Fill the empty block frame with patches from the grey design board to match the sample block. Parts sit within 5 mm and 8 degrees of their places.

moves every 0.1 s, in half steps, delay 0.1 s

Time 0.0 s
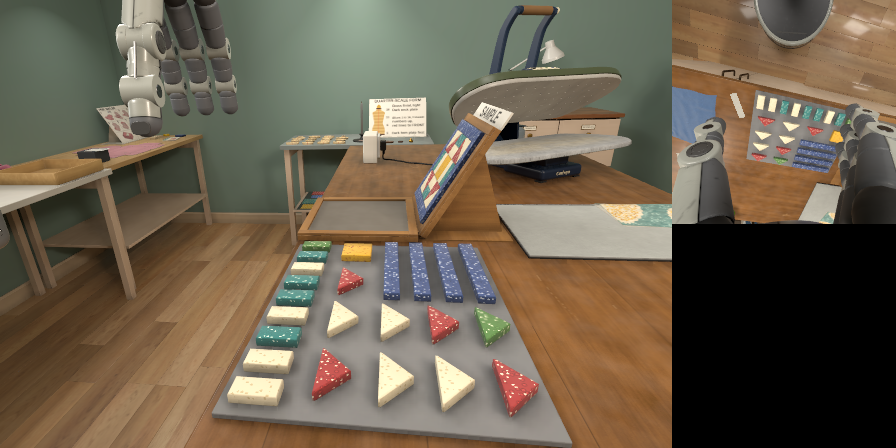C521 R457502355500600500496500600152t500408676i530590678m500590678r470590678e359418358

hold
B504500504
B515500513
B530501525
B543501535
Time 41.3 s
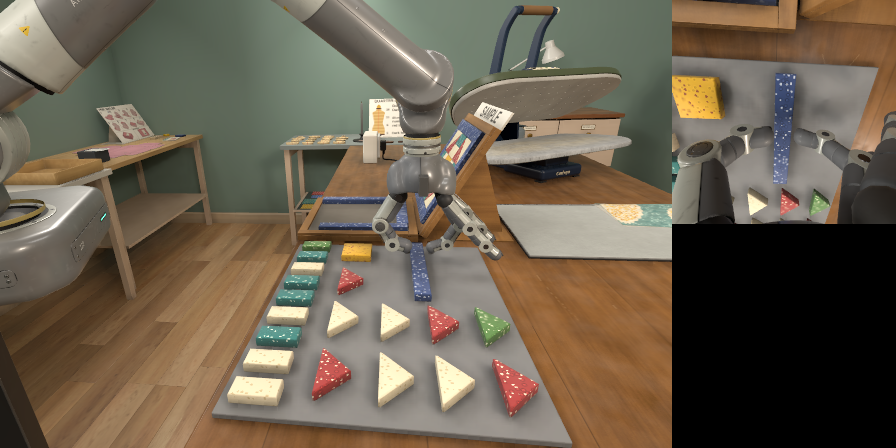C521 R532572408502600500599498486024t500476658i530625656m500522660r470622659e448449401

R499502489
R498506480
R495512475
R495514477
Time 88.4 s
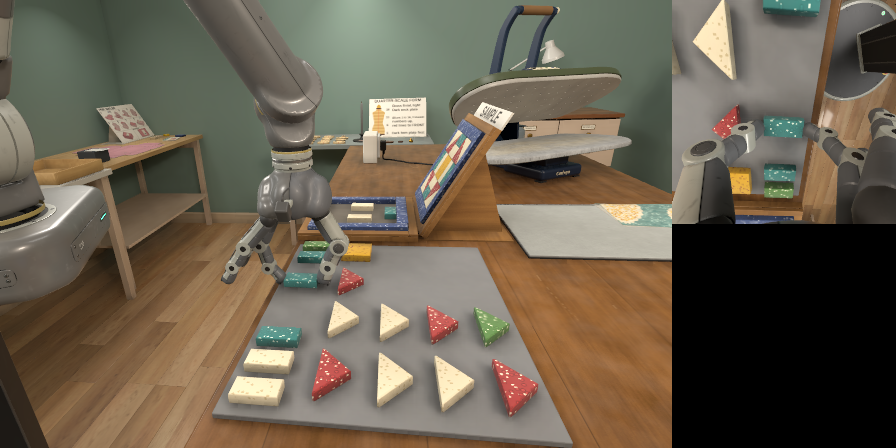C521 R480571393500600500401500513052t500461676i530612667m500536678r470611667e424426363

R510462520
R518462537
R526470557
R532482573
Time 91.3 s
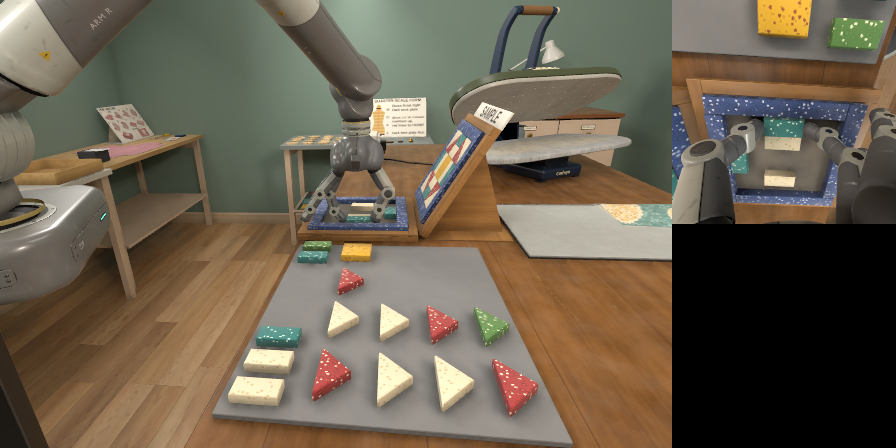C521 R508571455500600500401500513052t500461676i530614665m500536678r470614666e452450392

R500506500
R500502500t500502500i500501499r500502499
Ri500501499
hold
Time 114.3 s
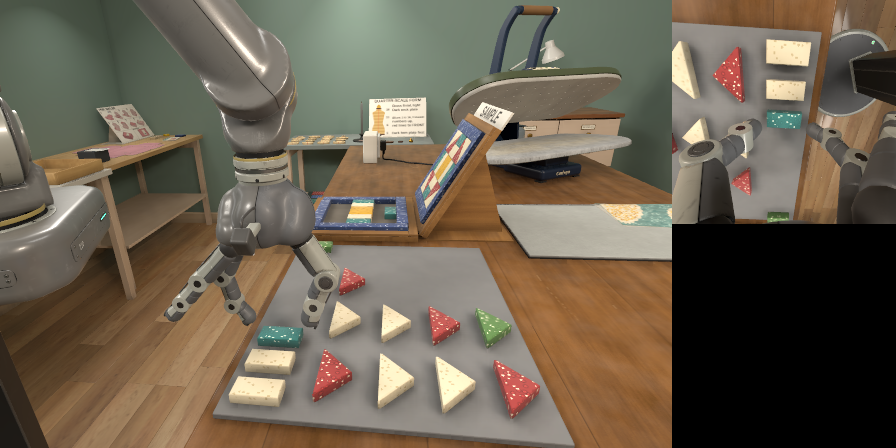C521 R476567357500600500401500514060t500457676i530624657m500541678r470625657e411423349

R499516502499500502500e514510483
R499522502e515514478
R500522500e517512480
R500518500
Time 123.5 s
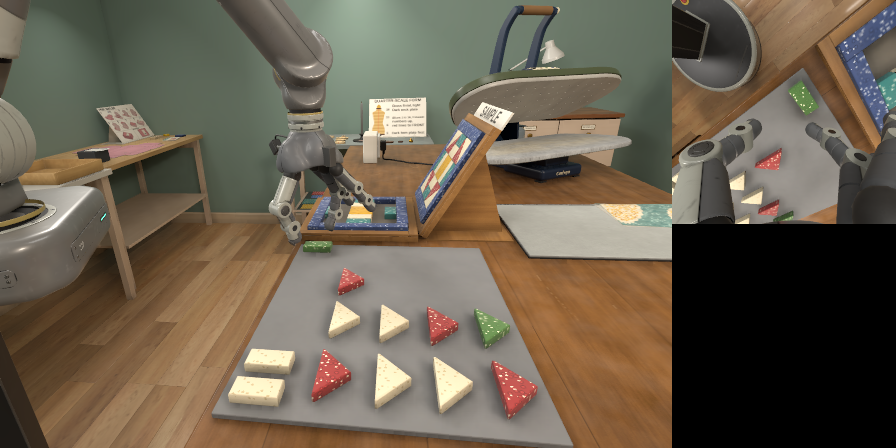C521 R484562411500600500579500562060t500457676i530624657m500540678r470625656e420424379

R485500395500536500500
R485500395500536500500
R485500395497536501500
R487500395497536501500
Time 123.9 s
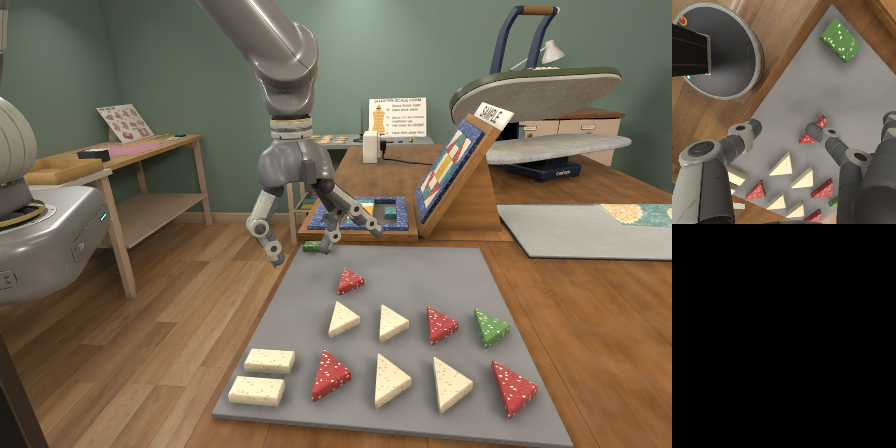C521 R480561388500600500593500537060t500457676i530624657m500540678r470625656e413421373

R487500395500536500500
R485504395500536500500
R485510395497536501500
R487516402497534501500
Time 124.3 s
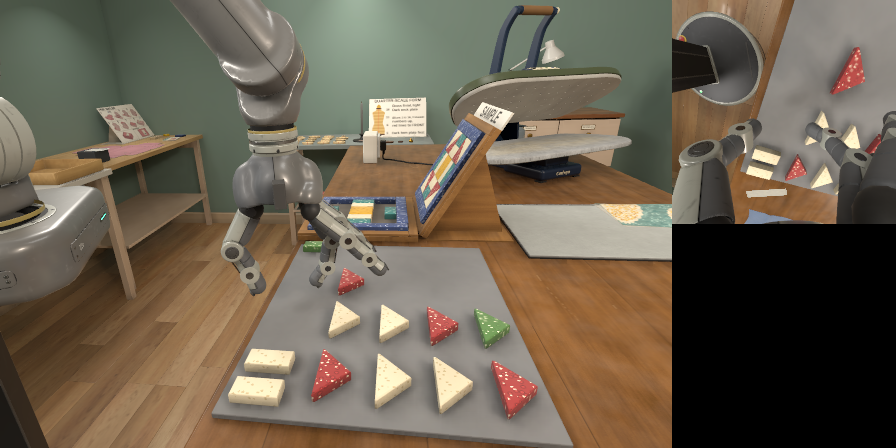C521 R477562365500600500600500510060t500457676i530624657m500540678r470625656e411420368

R488518410500532500500
R490516426500526500500
R493514443497518501500
R496510465498512499500
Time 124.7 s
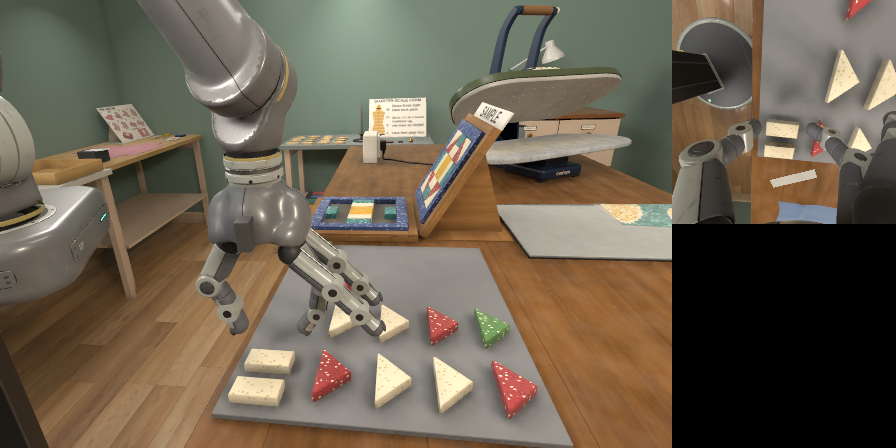C521 R475566348500600501599500490060t500457676i530624657m500540678r470625656e413421363

R498506480498508499500
R497502491
hold
hold
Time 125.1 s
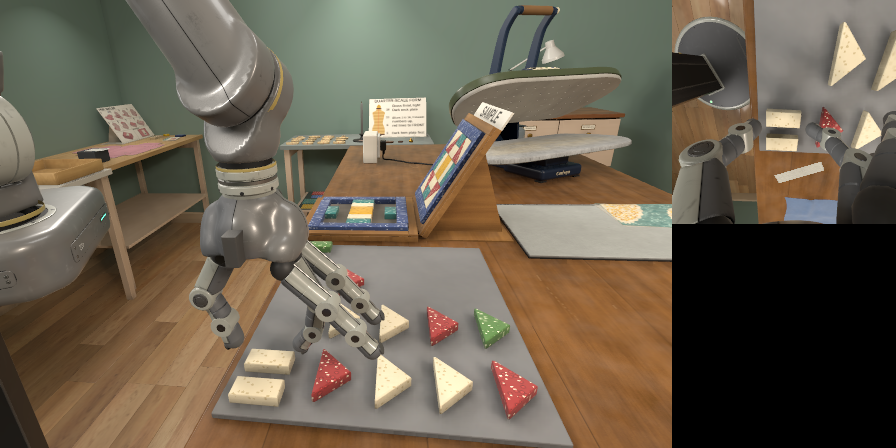C521 R474567345500600500599500486060t500457676i530624657m500540678r470625656e414422362

hold
hold
R499508502
R499516502
R500522500
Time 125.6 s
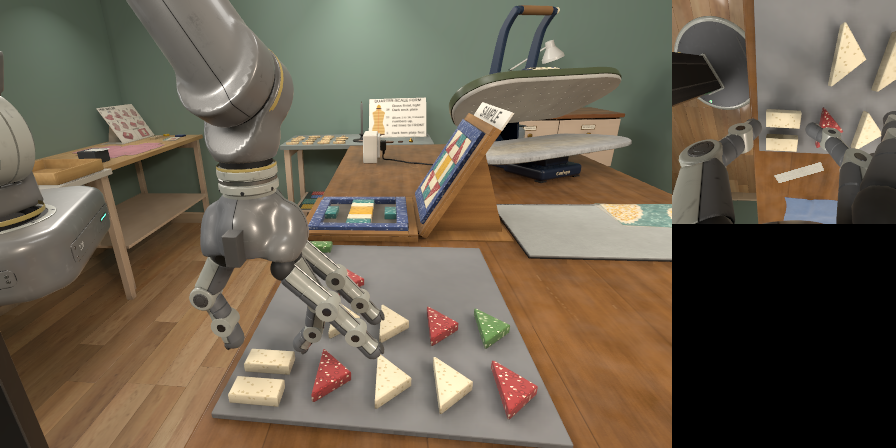C521 R474568345500600500599500486060t500457676i530624657m500540678r470625656e415422362

R500522500
R499520502
R502514501
R500508500
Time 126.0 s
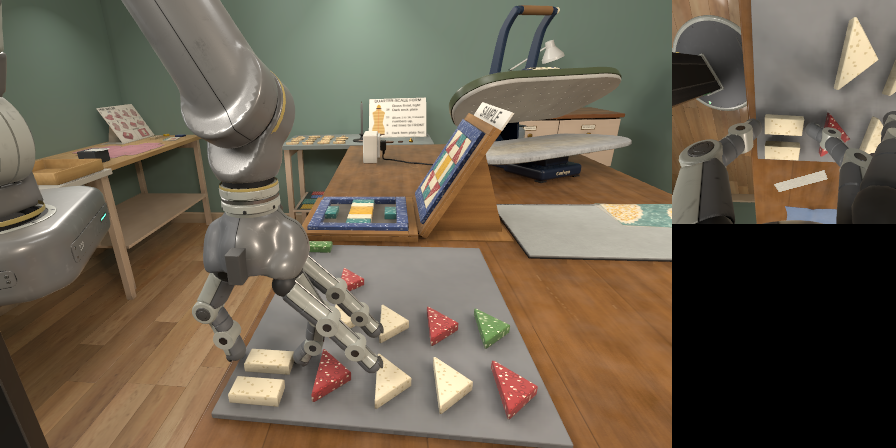C521 R474573346500600500599500486060t500457676i530624657m500540678r470625656e418424361

R500504500
hold
hold
Rt500505500m500495500
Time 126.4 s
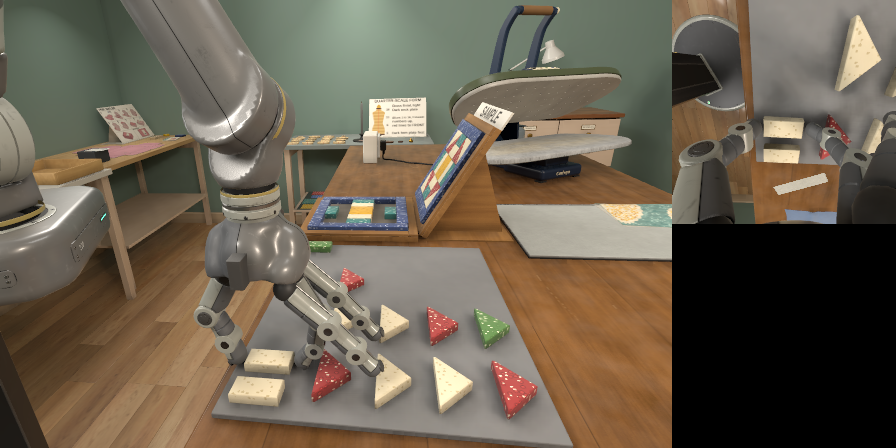C521 R474573345500600500599500486060t500457676i530624657m500540678r470625656e419424361

hold
Rt500505500m500495500
Rt500501500m500495500
Rm500495500
Rt500503499i500499501m500496499r500499501
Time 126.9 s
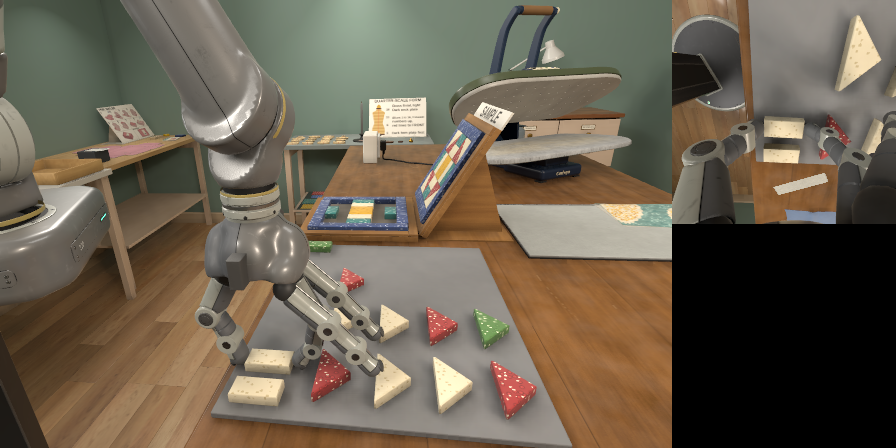C521 R474573346500600500599500486054t500460676i530624657m500537678r470625656e419424361

Rt500505499i500494505m500496499r500494505
Ri500493506m500496499r500493506
Ri500492506r500493506
R500498500i500493506m500495499r500492506
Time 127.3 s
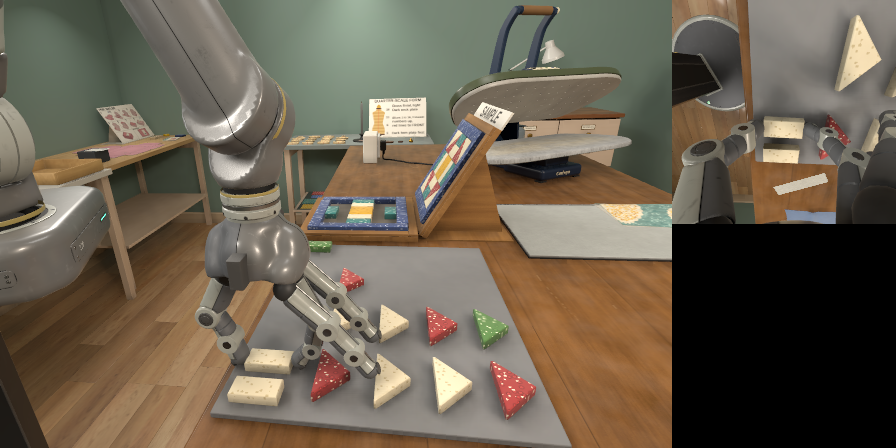C521 R474573346500600500599500486052t500461676i530619662m500536678r470620661e419424361

R500494500i500494505
R500486500
R501476503500502500500i500499500r500497502
R501466509500504500500
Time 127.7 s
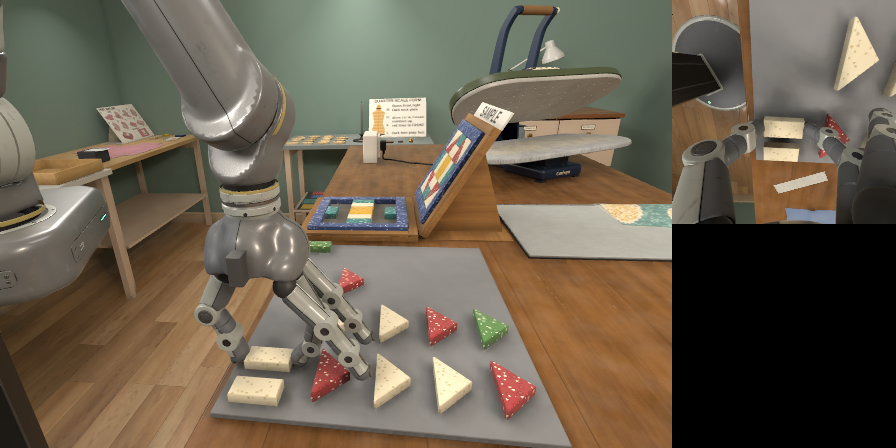C521 R474571346500600500599500486052t500461676i530613667m500536678r470613666e416423362

R505460523500508500500i500500499
R508462542501516503500i500498501r500498501
R511470564501522503500
R516482583500528500500
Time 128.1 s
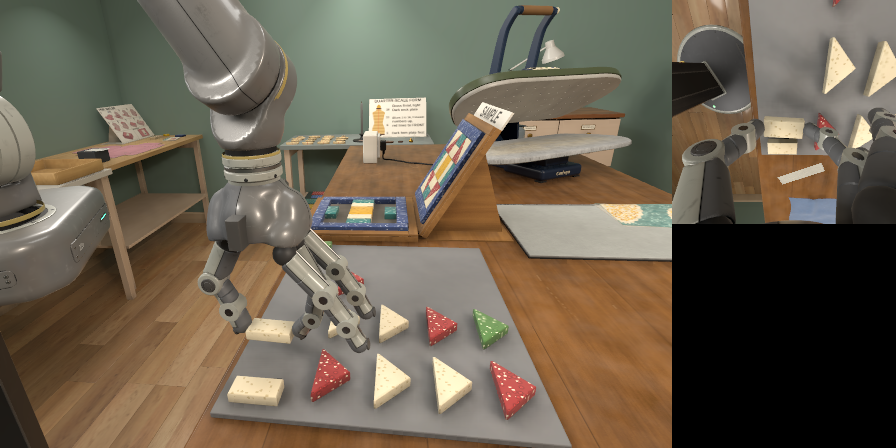C521 R476563352499600500597501477052t500461676i530612667m500536678r470610668e411420367

R519492594500532500500
R521498601500534500500
R520500603500536500500
R519500605502536501500
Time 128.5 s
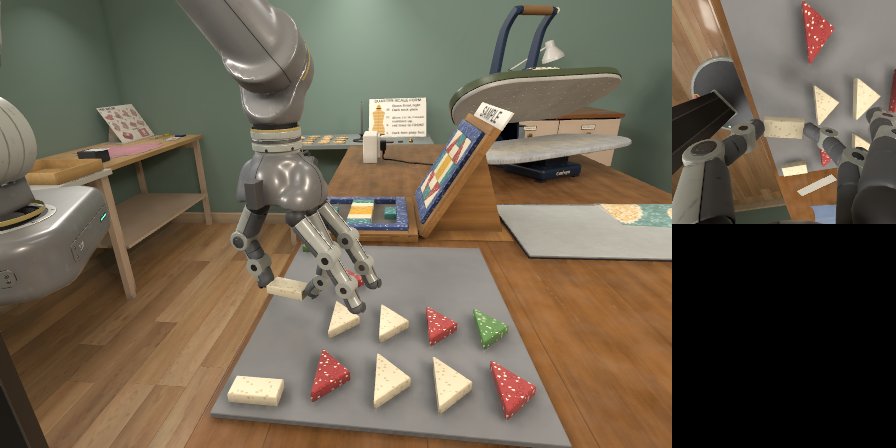C521 R480561374499600499588500453052t500461676i530611667m500536678r470610668e413421374

R519500605503536499500
R522500603501536498500
R519500605500536500500
R519500605503536499500e525512533
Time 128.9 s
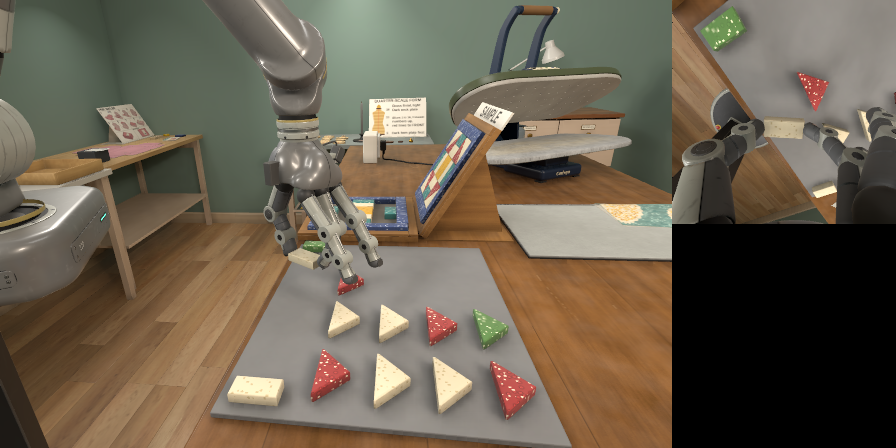C521 R484561397500600499572500431052t500461676i530611667m500536678r470610668e417423382

R520500603503538499500e525514533
R520500603503536499500
R519500605501536498500
R519500605500536500500
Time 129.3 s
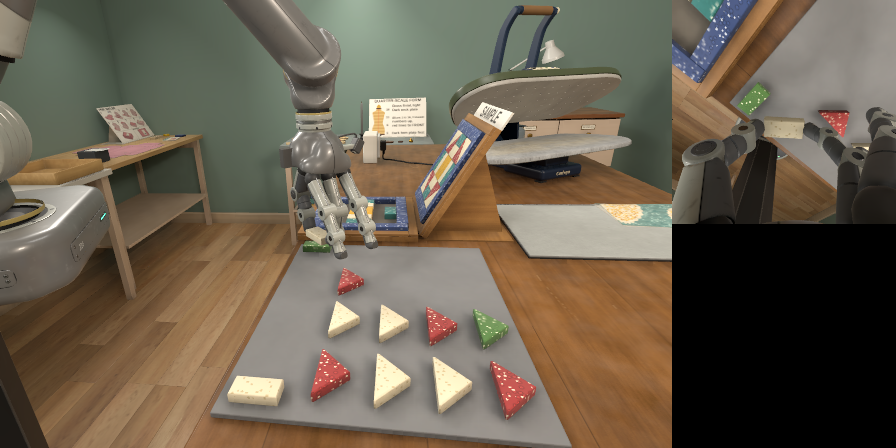C521 R489561420500600500550500413052t500461676i530611667m500536678r470610668e422427391

R521500605502536501500
R522500603503536499500
R520502603501536498500
R519506605501536498500
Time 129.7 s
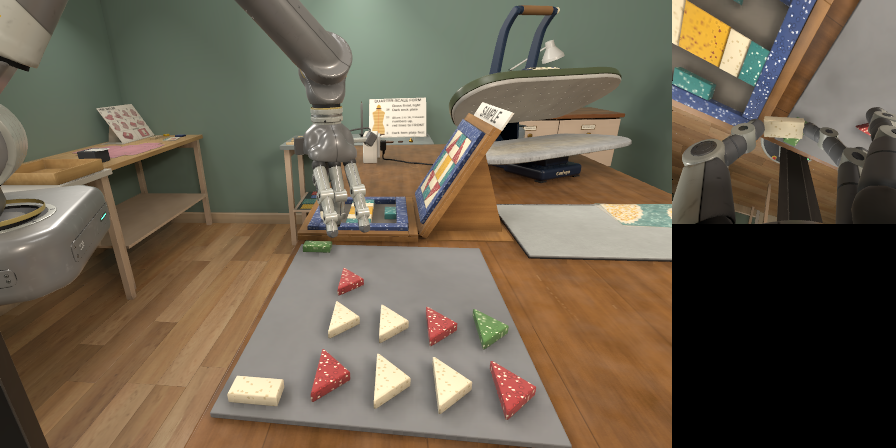C521 R494561443500600500523500403052t500461676i530611667m500536678r470610668e427433404

R521512601501534498500
R519516592501532498500
R515518580503528499500
R511516564503522499500
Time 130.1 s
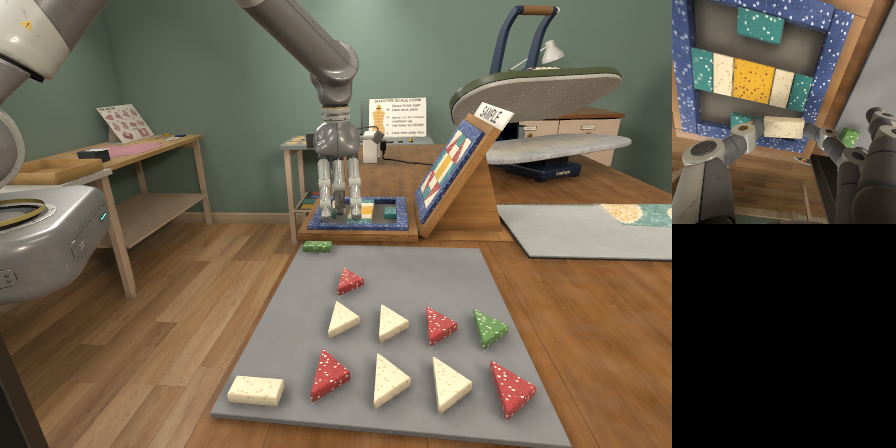C521 R498564465500600500497500400052t500461676i530611667m500536678r470610668e431443417

R510512543501516498500
R506508527500510500500
R502504513
R501500504503500499500
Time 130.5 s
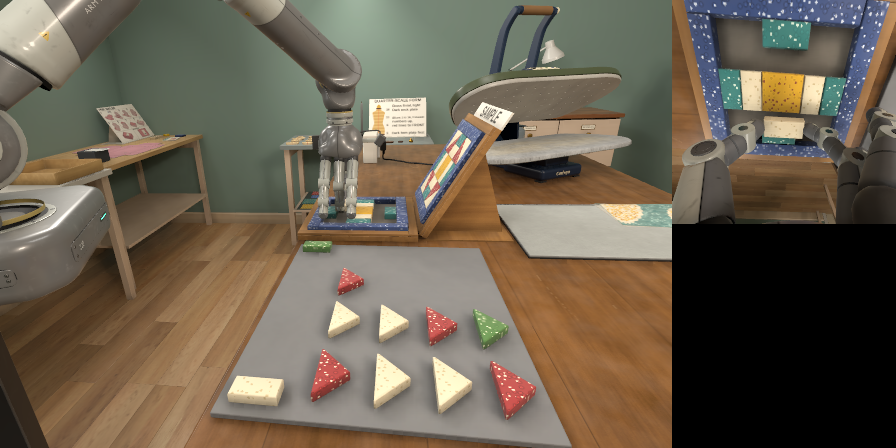C521 R500567474500600499486499401052t500461676i530611667m500536678r470610668e432447422

hold
hold
hold
hold
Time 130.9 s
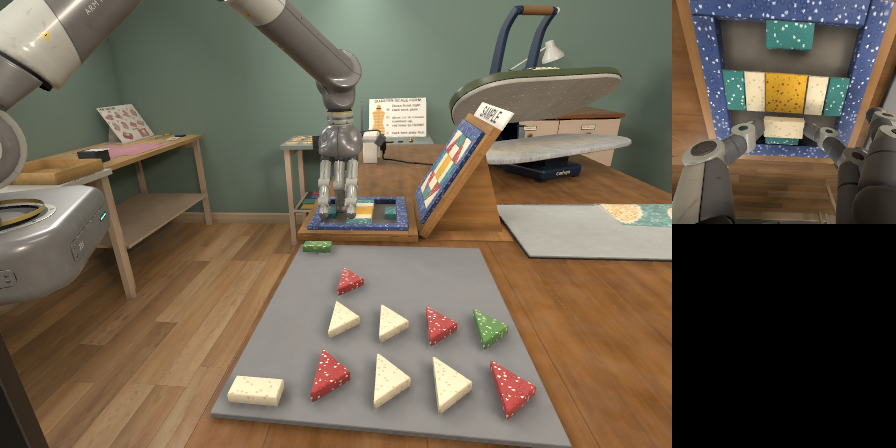C521 R500567474501600500487501401052t500461676i530611667m500536678r470610668e432447422

hold
R501504498m500496499r500501500
R502508501t500503499i500501500r500502499
R502512501i500502499r500502499
R502514501i500503498m500497500r500502498
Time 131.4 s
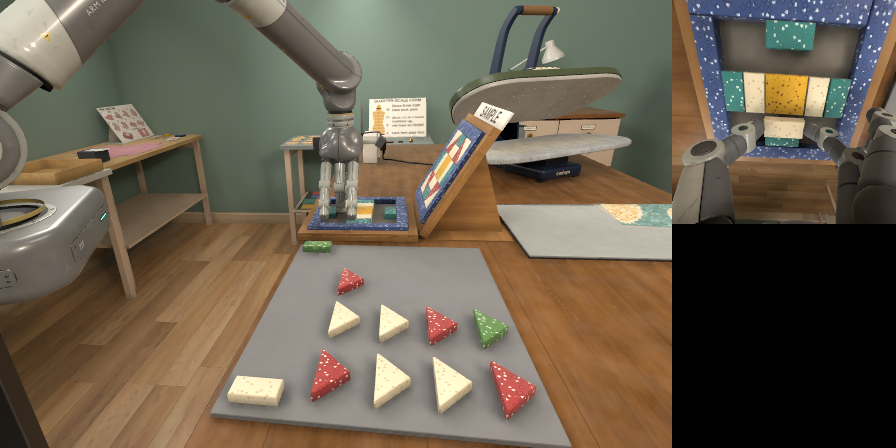C521 R500568474501600500487501401052t500461676i530612667m500536678r470612667e433447422

R500516500t500502500r500503498
R500514500i500502498r500503498
R500510500i500502499
R501506498i500502499r500501499
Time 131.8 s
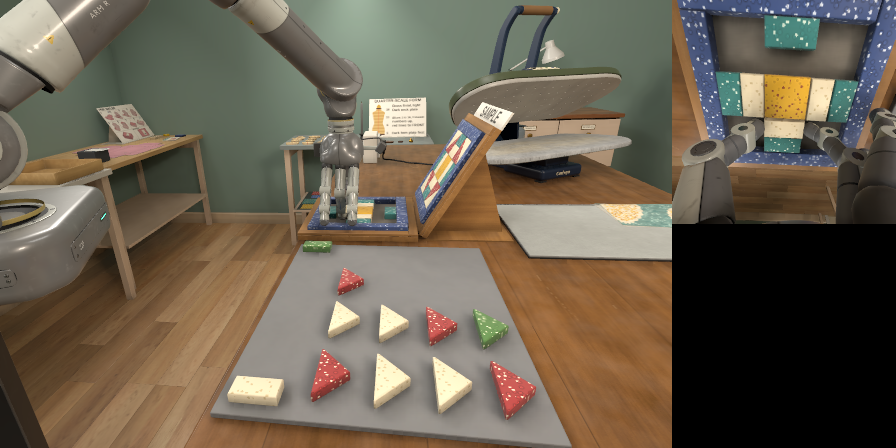C521 R500571474501600500487501401052t500461676i530614665m500537678r470615665e434449423

Rr500501499
hold
R500502500i500501499
hold
Rt500502500m500498500
Rt500501500i500500501m500499500
Rt500499500m500501500
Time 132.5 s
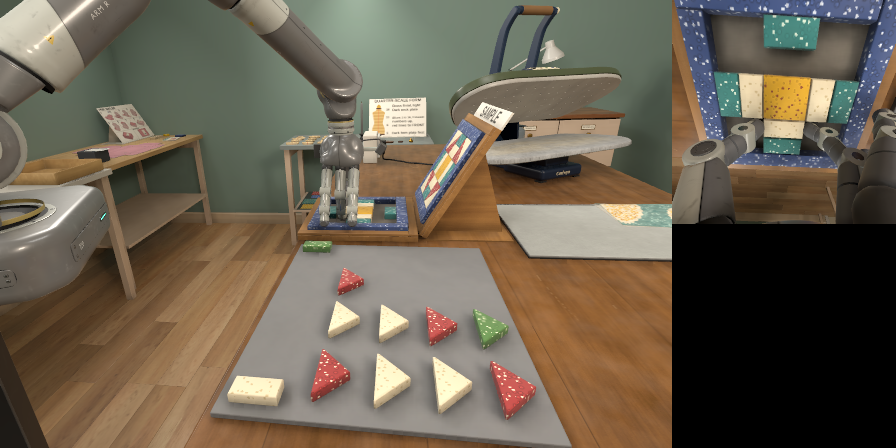C521 R500572474501600500487500401052t500461676i530617664m500536678r470616664e434449423

Rt500498500m500502500
Rt500496500m500504500
hold
hold
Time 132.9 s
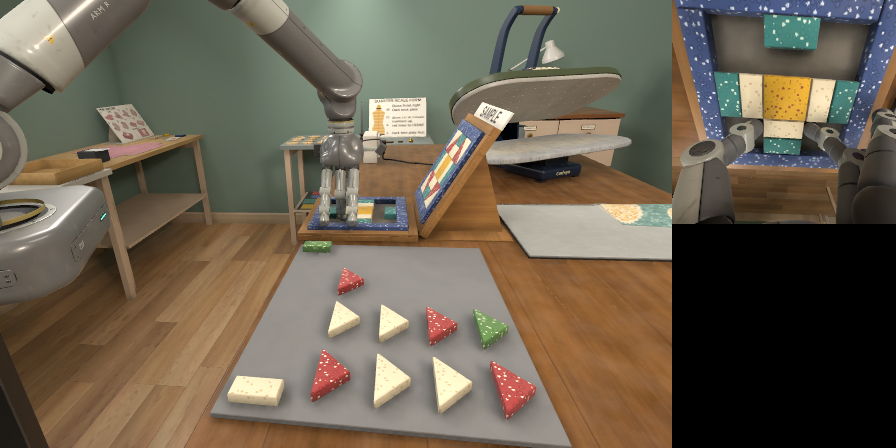C521 R500572474501600500487500401057t500458676i530616664m500538678r470616664e434449423

Rt500499500m500504501
R500498500
R500490500m500504501
R501480498m500503500
R498468493i500504497m500500499r500504497
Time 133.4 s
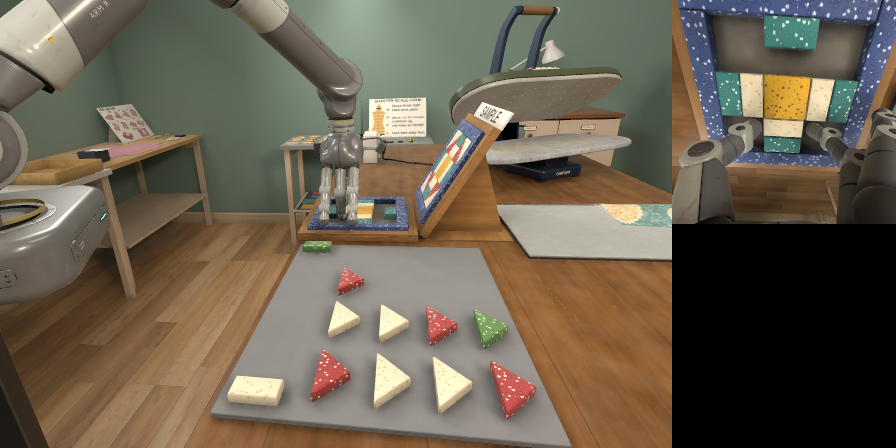C521 R500570474501600500487500401061t500457676i530616664m500542679r470616664e433448423

R497460484500496500500i500506495r500506495
R494464467500490500500i500506495m500499500r500507495e491472468
R492470447500484500500i500504496r500505496e490466457
R486482424499476502500i500505496r500503497e488462450
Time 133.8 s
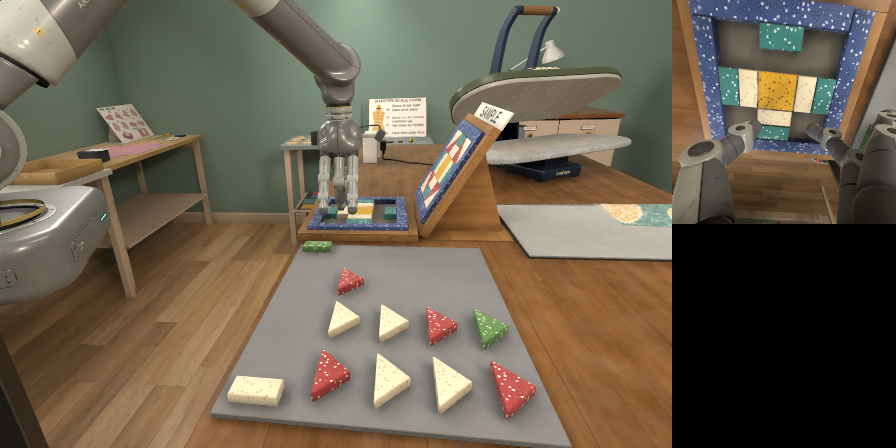C521 R499562467501600501494501400061t500457676i530621661m500541678r470623658e430441416

R482494410499472502500e489462448
R480500404500468500500e486462443
R482500398500468500500r500501499
R481500395497468501500
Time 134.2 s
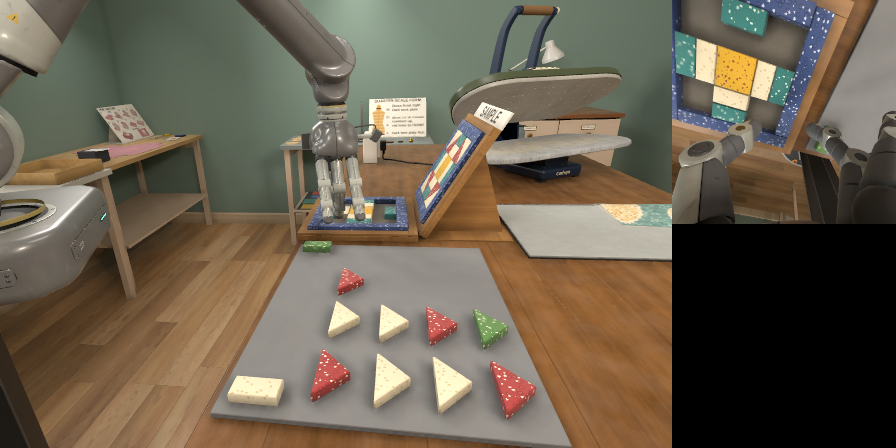C521 R495561446501600501518501402061t500457676i530625657m500541678r470624657e427433403

R481500395497466501500
R481500395499466502500
R479498395499468502500
R479498395498468499500
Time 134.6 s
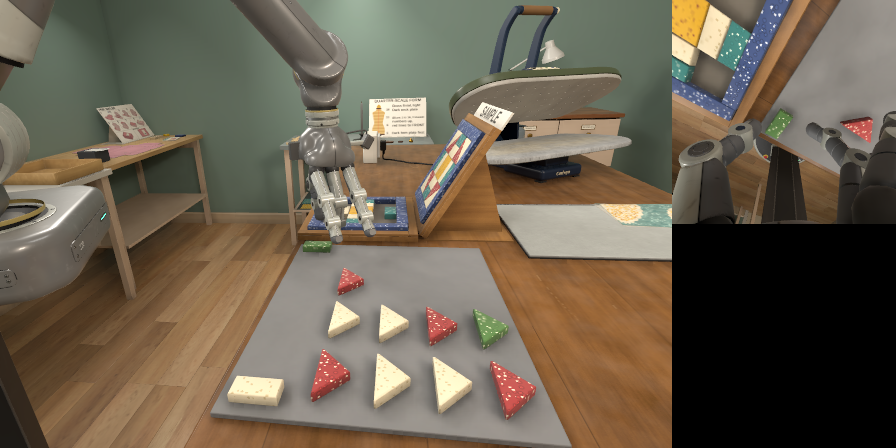C521 R490561422500600501542501409061t500457676i530625657m500541678r470624657e422427391

R481500395498468499500
R481500395499468502500
R481500395499466502500
R481500395497466501500
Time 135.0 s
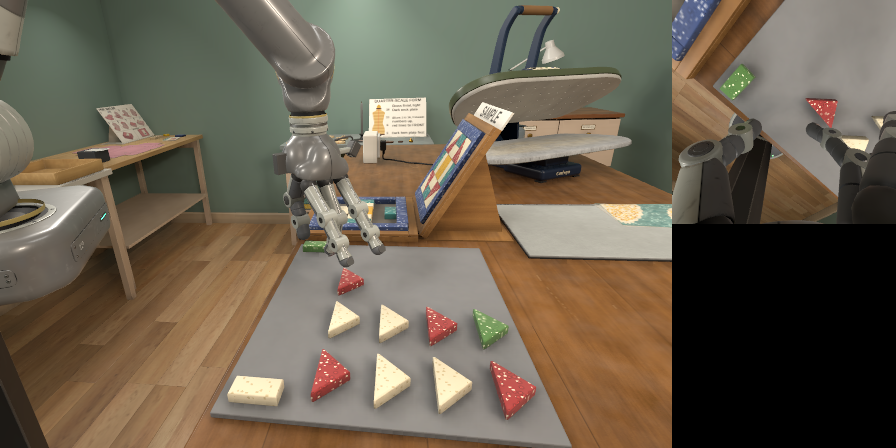C521 R485561399500600501564501423061t500457676i530625657m500541678r470624657e417423381

R480500397498468499500
R480500397500468500500
R481500395499466502500
R481500393497466501500
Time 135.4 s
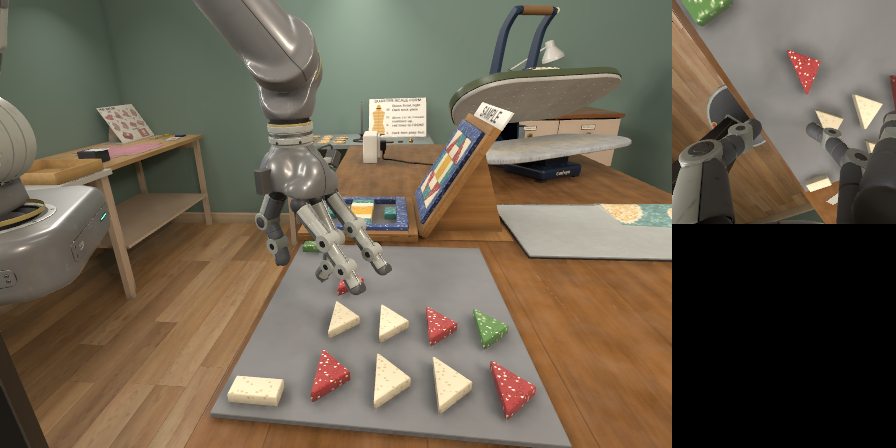C521 R481561376500600501582500442061t500457676i530625657m500541678r470624657e413421373

R481500395498468499500
R478504397498468499500
R480510397497468501500
R483516402499468502500
